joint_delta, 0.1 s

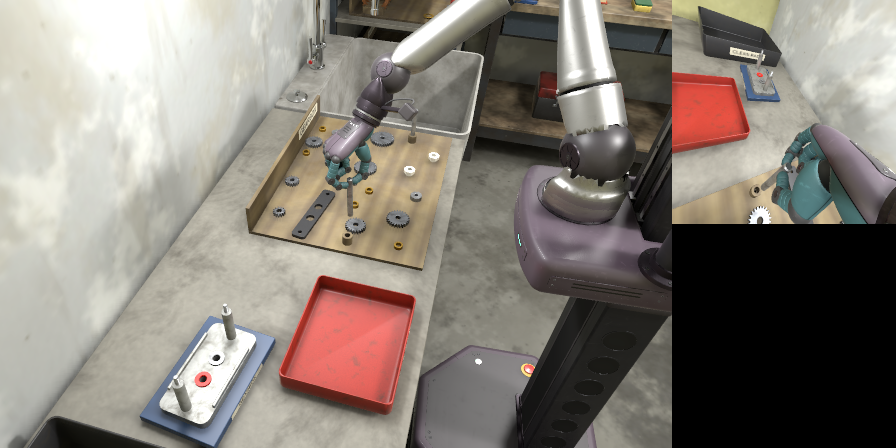R joints 62 42 55 112 5 28 -60, 486 -14 1025, -11 13 -98, 77 64 0, 2, tips 18 34 106, 18 56 108, 7 45 62, -10 43 56, -22 41 51. Torso joints 772. Base. Camera 357 810 1697, 13 -72 -68, -98 -20 1

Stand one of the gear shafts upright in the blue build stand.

R492483508496508509515498t501507497i502493496m500499501r500499500l500500500 B500500500
